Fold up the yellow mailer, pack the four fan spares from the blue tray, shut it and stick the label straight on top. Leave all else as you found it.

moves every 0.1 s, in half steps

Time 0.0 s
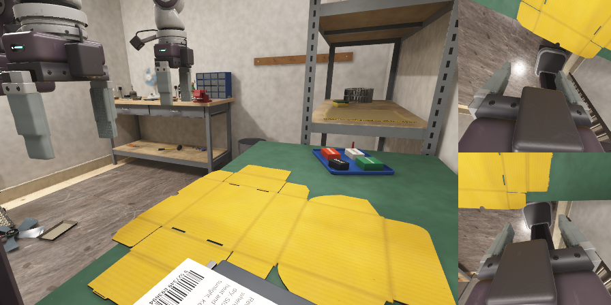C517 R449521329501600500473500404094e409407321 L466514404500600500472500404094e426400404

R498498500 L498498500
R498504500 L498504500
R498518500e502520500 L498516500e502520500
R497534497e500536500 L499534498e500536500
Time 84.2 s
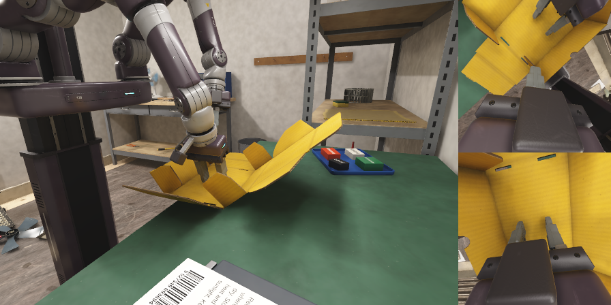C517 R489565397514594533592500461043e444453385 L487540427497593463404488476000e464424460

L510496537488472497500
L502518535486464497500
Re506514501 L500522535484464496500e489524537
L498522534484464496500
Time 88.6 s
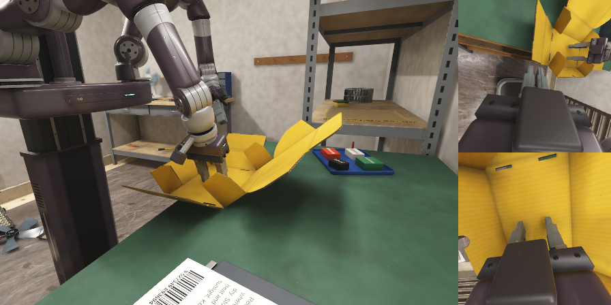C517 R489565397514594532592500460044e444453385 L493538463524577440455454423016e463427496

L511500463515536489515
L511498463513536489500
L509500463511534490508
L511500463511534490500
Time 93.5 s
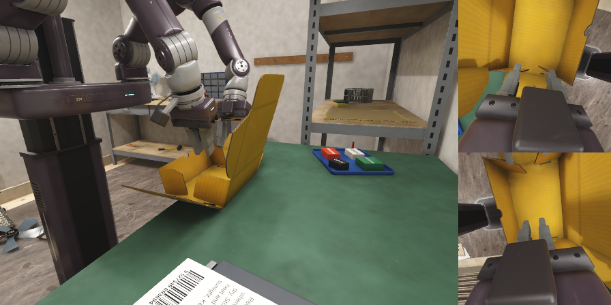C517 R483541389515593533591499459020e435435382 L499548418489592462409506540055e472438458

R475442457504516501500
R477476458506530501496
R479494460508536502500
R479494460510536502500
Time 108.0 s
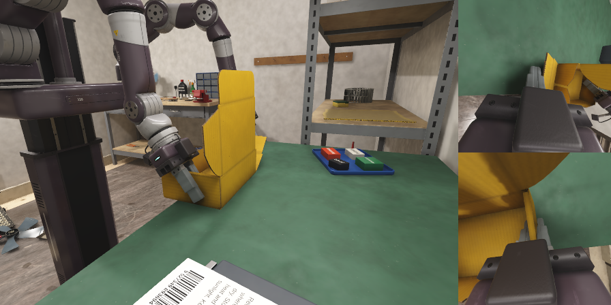C517 R484562368553581475458500409013e439448385 L520553447532572438463449422000e479448485

L472442461505506512500
L474440453508508510500
L475442449509506506500
L476452447509504504500
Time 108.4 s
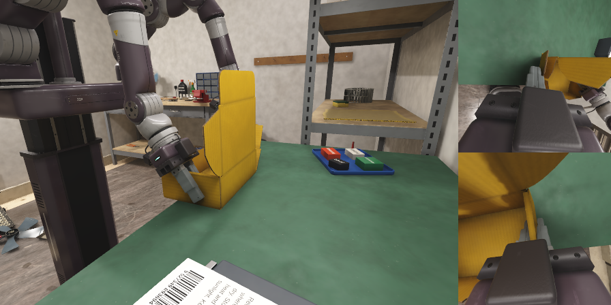C517 R484562368553581475458500409013e439448385 L515541438525577442463452420000e473435478

L476460447510504502500
L475470449508502500500
L477478451506502499514
L478490454507500496500
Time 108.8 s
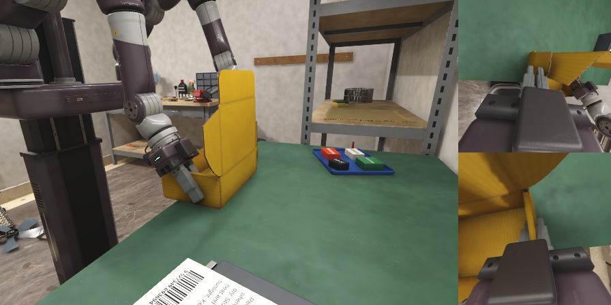C517 R484562368553581476458500409013e439448385 L510535427525581446462457418014e467428469

L480498454509500490531
L480510456508496483500
L479522460509496480519
L480538464511496478500
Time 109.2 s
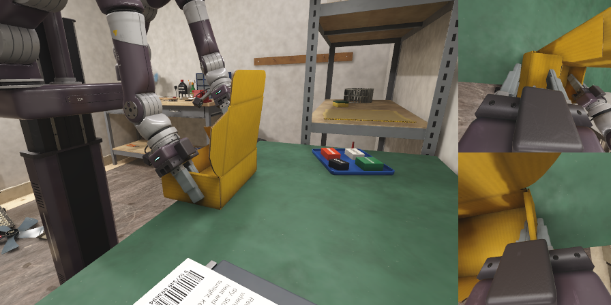C517 R484562368554581476458501409013e439448385 L507537420535581452460466415055e460429462

L488542474514496475507
L491546486519496474500
L492546492522498474500
Re506512501 L494548499528498478500e480548462
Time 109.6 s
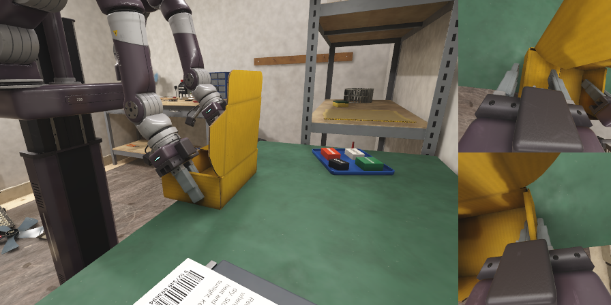C517 R484562368553581475458500409013e439448385 L505547415552578465458487410062e452439455

L499550506533500481500
L501554513536500486500
R500506500499500496511 L504552517535500492486
R500502500 L505534522523500497500
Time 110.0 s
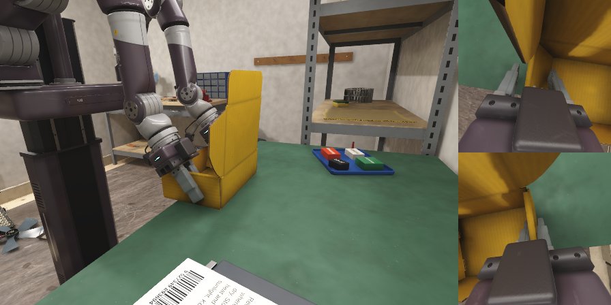C517 R484562368553581476458500409025e439448385 L505558417559579483458512410049e453448445

R502500500 L507512522509500498470
R502500500 L509500523
L511498523
L507500516502498500490
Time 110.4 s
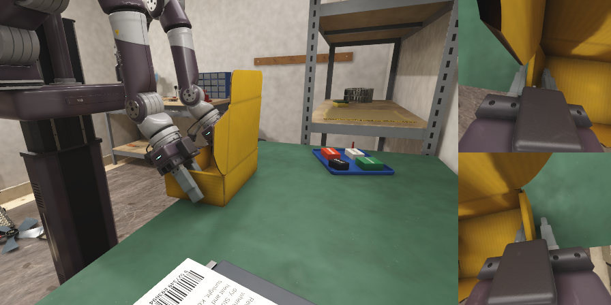C517 R485562369554581475458500409026e439448386 L506558420559579483457513410031e455448446

L505502512502498499472
L502502509502498499500
L499502504498498501500
L498504500491500502500
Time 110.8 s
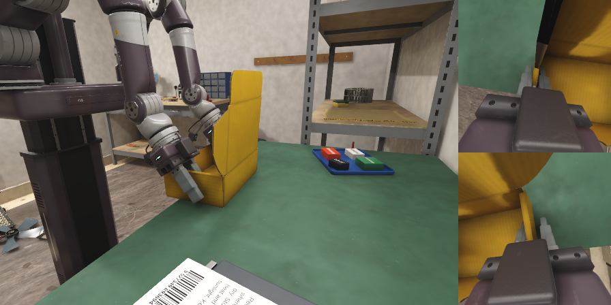C517 R484562368554580475458500409025e439448386 L507558421557580481458508410015e455448448

R497502497 L499504498487500503500
L497504497486500505500
hold
L498504500498500501500
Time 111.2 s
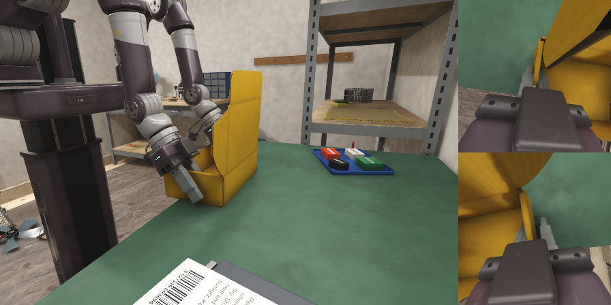C517 R484562368554581475458500409025e439448386 L507558420555579475458500409013e455449451

hold
hold
L498510501500500500506
L498518501
L498524501
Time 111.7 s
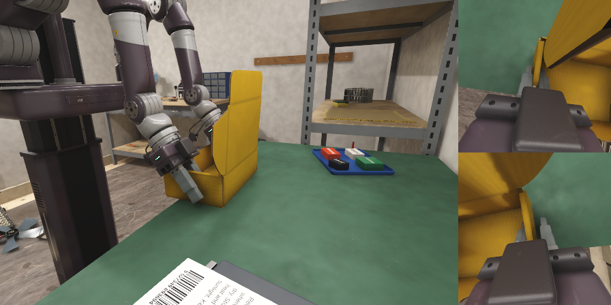C517 R484562368554580475458500409025e439448386 L507559420555579475458500409014e455449451

L498528501501500502506
L498530501
L500526500
L500522500
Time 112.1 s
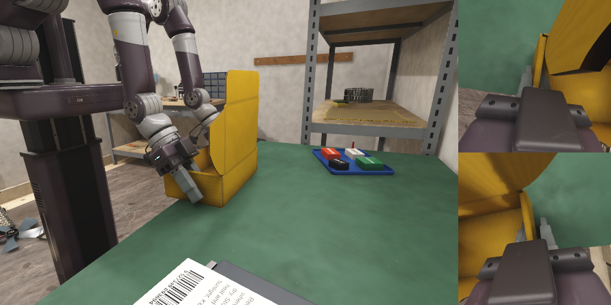C517 R484562368554580475458500409025e439448386 L506562420554580475458500409014e456451450

hold
L500518500499500498500
hold
hold
R499496498 L500506500499500498490
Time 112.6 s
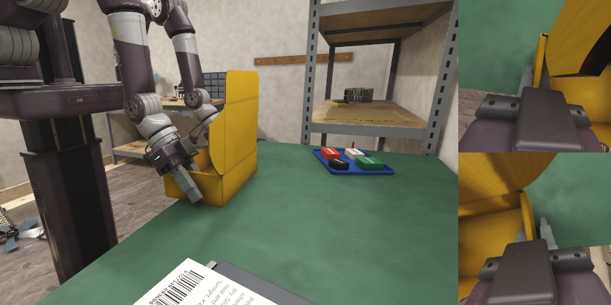C517 R484562368554580475458500409025e439448386 L506562420554580475458500409014e456451450

R497490495 L499494498
R485488486499502498500 L490488489499504498500
R468488478499506498500 L481484477500506498500
R454490471500508498500 L469488466500508498500
